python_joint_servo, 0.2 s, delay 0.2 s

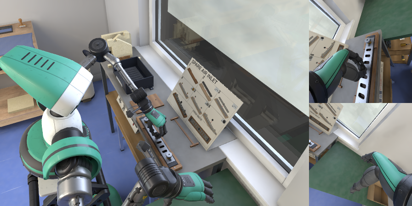R joints -55 81 118 103 96 -107 6, 329 -497 333, 0 0 -100, 100 0 0, 96, tips 15 -12 123, 21 106 124, 4 106 125, -13 107 122, -28 104 102. L joints 123 33 -115 117 81 -39 39, 443 -35 61, 0 0 -100, -60 80 0, 17, tips 19 -31 124, 23 -64 125, 5 -63 125, -10 -43 56, -22 -41 51. Torso joints 220. Base. Camera 123 -771 981, 29 69 -67, 92 -39 0
right.servo_j([-0.958, 1.421, 2.063, 1.797, 1.670, -1.864, 0.098])
right.gripper.move(0.096)
right.move_thumb(0.015, -0.012, 0.123)
right.move_index(0.021, 0.106, 0.124)
right.move_middle(0.004, 0.106, 0.125)
right.move_ring(-0.013, 0.107, 0.122)
right.move_little(-0.028, 0.104, 0.102)
left.servo_j([2.155, 0.572, -2.006, 2.044, 1.406, -0.687, 0.672])
left.gripper.move(0.017)
left.move_thumb(0.019, -0.031, 0.124)
left.move_index(0.023, -0.064, 0.125)
left.move_middle(0.005, -0.063, 0.125)
left.move_ring(-0.010, -0.043, 0.056)
left.move_little(-0.022, -0.041, 0.051)
torso.move(0.220)
base.move(0.000, 0.000, 0.000)

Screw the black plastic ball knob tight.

right.servo_j([-0.958, 1.420, 2.063, 1.797, 1.670, -1.864, 0.097])
left.servo_j([2.132, 0.586, -1.991, 2.022, 1.500, -0.665, 0.486])
left.gripper.move(0.003)
left.move_thumb(0.015, -0.059, 0.113)
left.move_index(0.021, -0.049, 0.120)
left.move_middle(0.006, -0.050, 0.119)
left.move_little(-0.021, -0.041, 0.052)
